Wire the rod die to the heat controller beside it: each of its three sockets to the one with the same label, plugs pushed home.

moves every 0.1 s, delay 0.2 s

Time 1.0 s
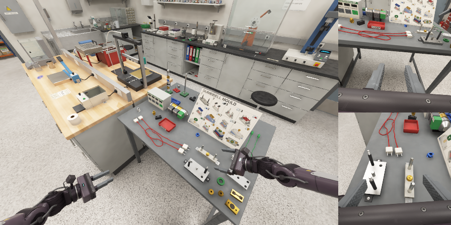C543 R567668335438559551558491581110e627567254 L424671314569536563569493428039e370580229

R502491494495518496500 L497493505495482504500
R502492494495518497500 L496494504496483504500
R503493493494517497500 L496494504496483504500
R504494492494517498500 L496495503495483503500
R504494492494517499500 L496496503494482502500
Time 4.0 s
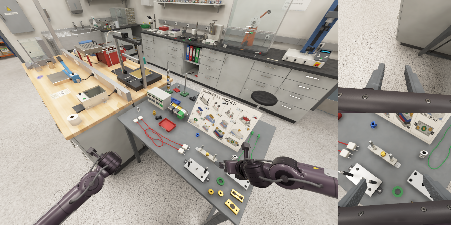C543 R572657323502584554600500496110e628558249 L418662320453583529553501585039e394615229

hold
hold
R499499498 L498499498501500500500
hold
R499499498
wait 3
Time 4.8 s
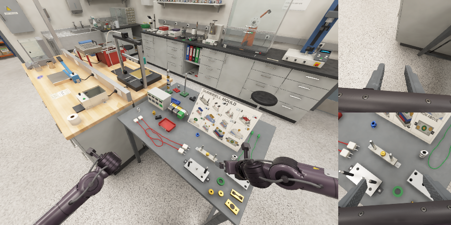C543 R572657322502584554600500496110e628558249 L418662320453583530553500585039e393614229

B504502497
B511505491
B519508485
B527511480
B533513476
B539515471
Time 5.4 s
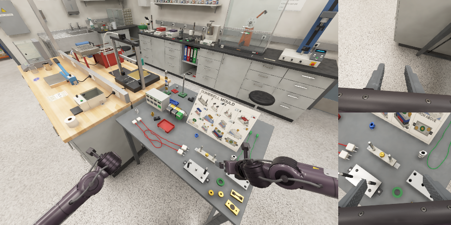C543 R572657323502584555600500496110e627558251 L418662321453583530553500585039e392614233

B544517467
B548519464
B551520462
B553520460
B554520459
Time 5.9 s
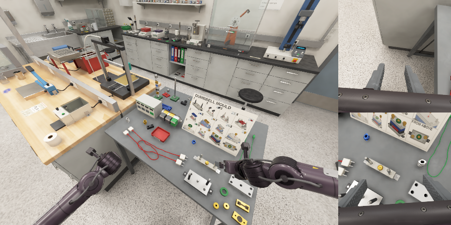C543 R572657323502584554600500496110e627558250 L418662321453583530553500585039e392614234

B554521459
B554521460
B552520461
B548518464
B544517467
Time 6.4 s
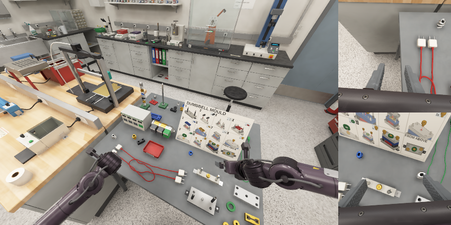C543 R572657322502584554600500496110e628558249 L418662320453583530553500585039e393614229

B540516470
B534514474
B527511479
B520508485
B513505490
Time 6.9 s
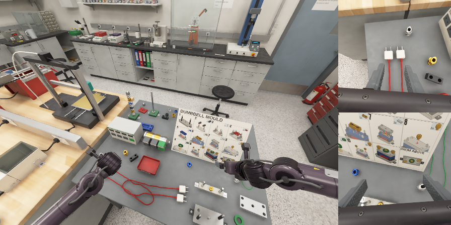C543 R572657322502584554600500496110e629557248 L418662319453583529553500585039e393614228

B506503495
hold
hold
hold
hold
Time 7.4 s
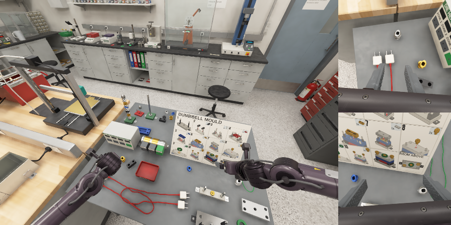C543 R572657322502584554600500496110e628557248 L418662320453583530553500585039e393614228

hold
R499501500 L499502500
R499507498e500508500 L500507498e500508500
R500514497e500516500 L500514497e501517500
R500518498e500521500 L499518498e501522501
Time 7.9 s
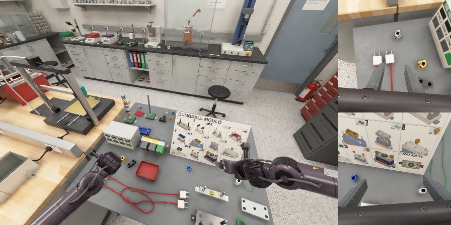C543 R572657322502584554600500496110e628558249 L418662320453583530553500585039e393614229

R500517499e500519501 L499517499e501519501
R500511500e500513501 L500511500e501513501
hold
hold
R499499498
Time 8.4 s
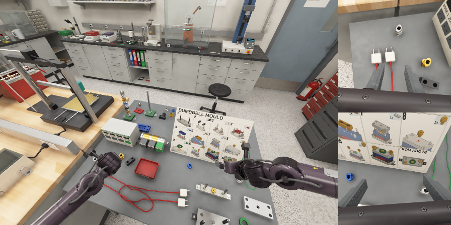C543 R572657322502584554600500496110e628557249 L418662320453583530553500585039e393614229

L499500498
hold
L499504499500499500500
L497512499500497500500
L496520499500494500500
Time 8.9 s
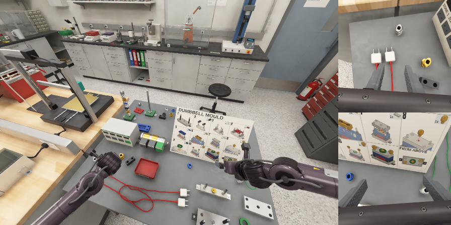C543 R572657322502584554600500496110e628558249 L418662320453583530553500585039e393614229

L495526500500493499500
L495528500500493499500
L495529499500492499500
L495528499500493500500
L495527500500495500500
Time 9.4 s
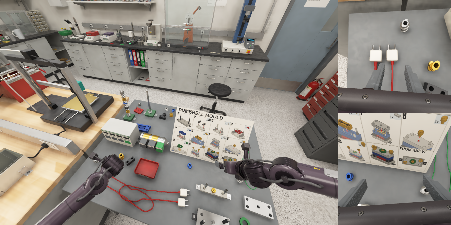C543 R572657322502584554600500496110e628558249 L416675320450584523543500590039e395616232

L493523501500497499500
L488516503500498499500
L484509504
L483504505
L484501505
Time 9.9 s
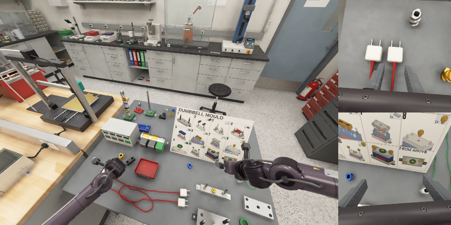C543 R572657322502584554600500496110e628558249 L411687321449584519535500594039e398618233

L487500504
L491503502
R500499499 L496507500
L499507500
L500503500
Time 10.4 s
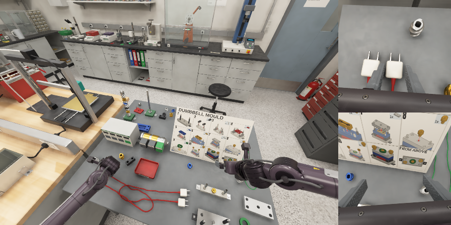C543 R572657322502584554600500496110e628558249 L404689324449584519536500593039e399619233

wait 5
L500500498
hold
hold
L500502499
L500504499
hold
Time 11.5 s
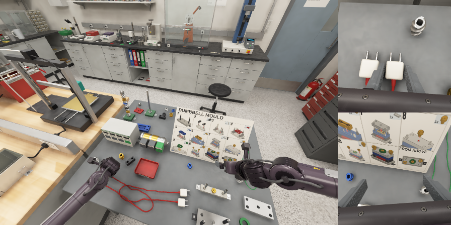C543 R572657322502584554600500496110e628557249 L405691324449584519536500593039e399619233

hold
hold
hold
L499504498500500500461
hold
hold
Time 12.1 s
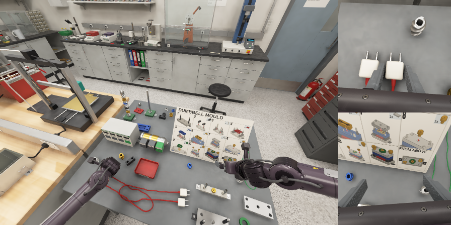C543 R572657322502584554600500496110e628558249 L404691324449584520536500593039e399618234

hold
hold
hold
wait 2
L500493499500502499500
L501481499500505499500
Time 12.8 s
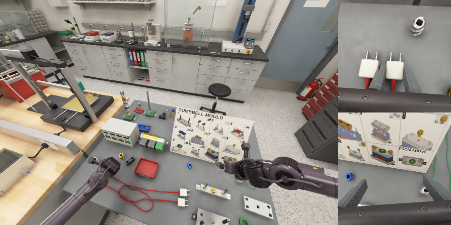C543 R572657322502584554600500496110e628558249 L404691324448583520535500594032e399618234

L505467502500510500500
L512459503500515500500
L519456505500518500500
L524459506500519501500
L529462507500518501500
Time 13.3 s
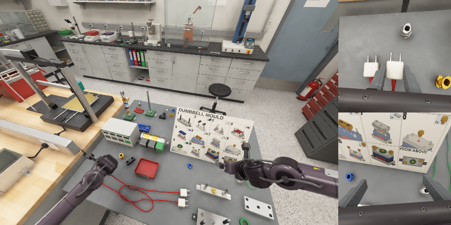C543 R572656322502584554600500496110e629557248 L408678325453584527549500587032e397617229

L532465508500518500500
L534468509500519500500
L535473507500519500500
L534479506500518500500
L534486506500518500500
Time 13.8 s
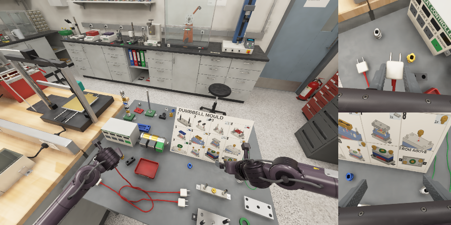C543 R572657322502584554600500496110e628558249 L426656330466584543579501561032e401620228

L533493505500519499500
L533500504500519499500
L531508503500518500500
L530515502500519500500e502501500
L529522500500519499500e500500498
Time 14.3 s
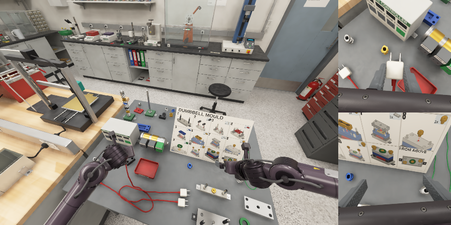C543 R572657322502584554600500496110e628558249 L443652333481584551594501533032e408624229

L528528499500518499500e496498502
L525531502501518499500
L524534505500519499500
L520535511500518499500
L517533516500517499500
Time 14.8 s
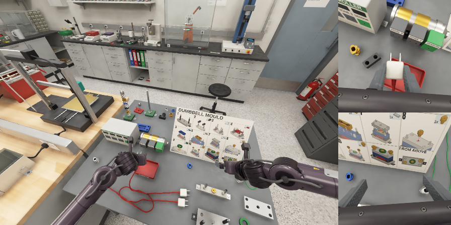C543 R572657322502584554600500496110e628558249 L459665334500584555600501499032e406623232

L511525516500512499500
L506516512500507499500e509503512
L502507506
hold
hold
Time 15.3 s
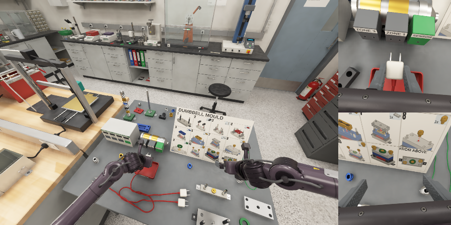C543 R572657322502584554600500496110e628557248 L467681342516584552596500472032e409624240

hold
hold
hold
hold
L499499499
hold
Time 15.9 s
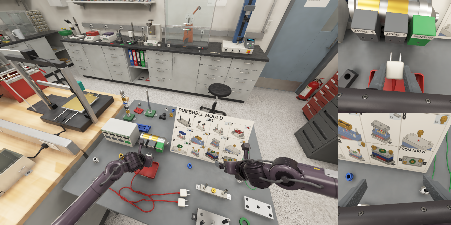C543 R572657322502584554600500496110e628558249 L467681342515584552596500472032e409624240

hold
L499499506
L499498513
L500498513
L501499510501500500500
L502499508
L502499507
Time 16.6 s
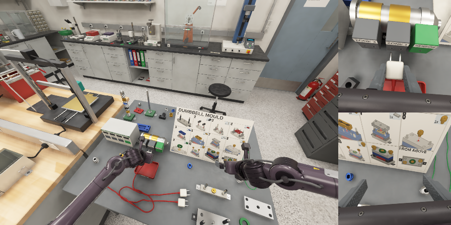C543 R572657322502584554600500496110e628558248 L468680348515584553596500472032e411624244

L502499508
L502499511
L503499514
L504499518
L504499519
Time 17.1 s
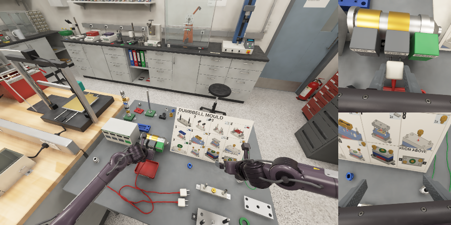C543 R572657322502584555600500496110e628558249 L469680353515584552596500472032e413624248

L505499522e511500514
L504499519e508500509
L503499518
L502499513
L500499507
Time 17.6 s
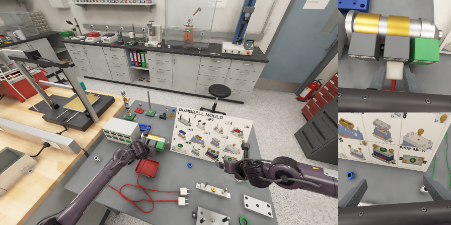C542 R572656324502584555600500496110e629558252 L470681357515585551596500471032e417624254

L499499502
L499499498
L499499498
L499499498
hold
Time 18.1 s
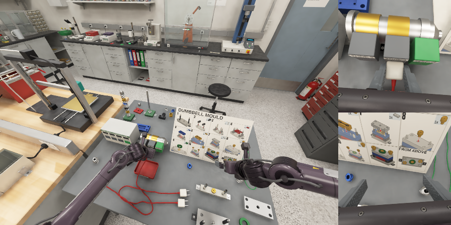C543 R572657322502584554600500496110e628558249 L469680353515584552596500472032e414624249

hold
L499499498501500500510
hold
hold
hold
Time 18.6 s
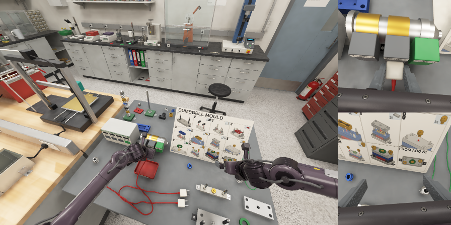C543 R572657322502584554600500496110e628557248 L469680353516584553596500472032e414624248

L498498497
L497491494500499500500
L495483490500497500500
L489473483499493500500e498503485
L482466478499489500500e500505479
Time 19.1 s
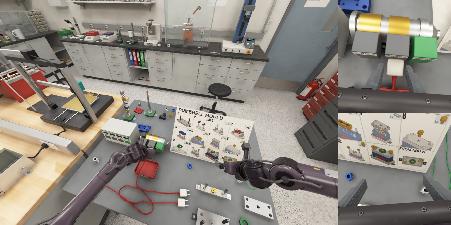C543 R572657322502584554600500496110e628557248 L468677351514583553596500474042e412624246

L474468476498485500500e503506476
L466474476496483500497
L461480478496483499500
L459484479496483499500
L460488480496483500500
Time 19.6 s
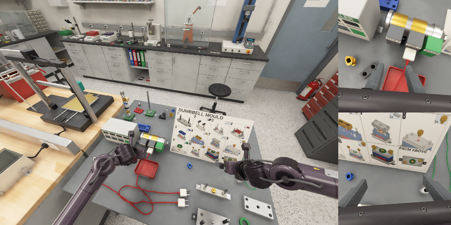C543 R572657322502584554600500496110e628557249 L456662340502586552600499497042e414626236

L462492481496482500500
L465494482497482499500
L469496483498482499500
L473498484499482500500
L476500484500482500500
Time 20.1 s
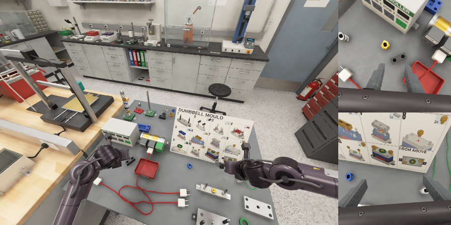C543 R572657322502584554600500496110e628558249 L435657330488589545596498529039e423630224

L479501484501483501500
L480502483501483501500
L481503481501483502500
L482504480502483502500
L482506480502483502500
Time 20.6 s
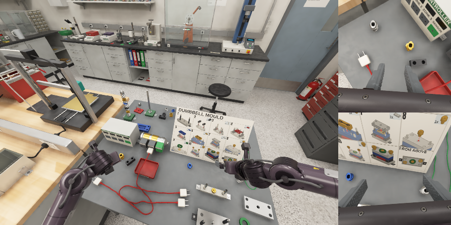C543 R572657322502584554600500496110e628558249 L423658321471588538579499562039e412625217

L483508481501483503500
L483512482501483503500
L483516484501483502500
L484524488501483502500
L485530493501485502500
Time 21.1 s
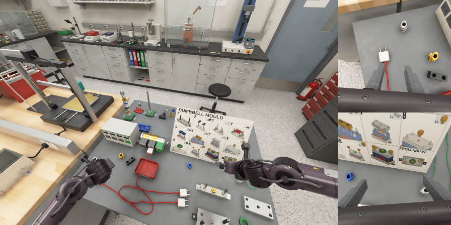C543 R572657322502584554600500496110e628558249 L413664311456585529554500584039e397616215

L489526497500490501500
L494518499500495500500
L497509500
hold
L500500499
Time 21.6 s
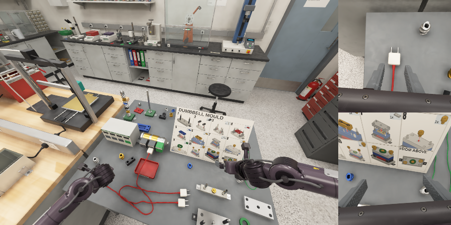C543 R572657322502584554600500496110e628558249 L408675310450584521540500592039e393613220

hold
L499501499
L494507501500499499500
L488515503500498499500
L486520505
L486522505500499500500
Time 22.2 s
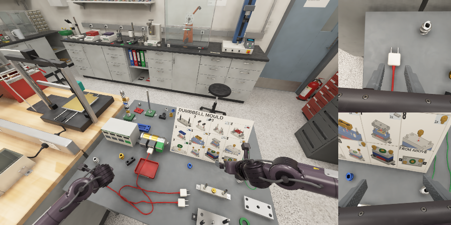C543 R572657322502584554600500496110e628558249 L407678310451585521539500592039e393614221

L489521503
L493518501
L496514501
L497511500e502502502
L498506499e503503500
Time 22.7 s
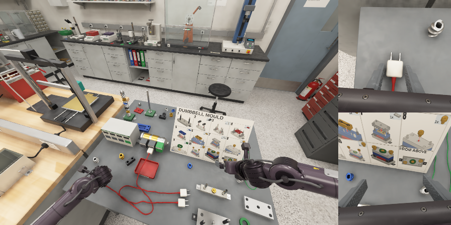C543 R572657322502584554600500496110e628558249 L401688312450585520538500593039e392613224

Le502501500
L500502498499500499462
hold
hold
L500502498500501500500
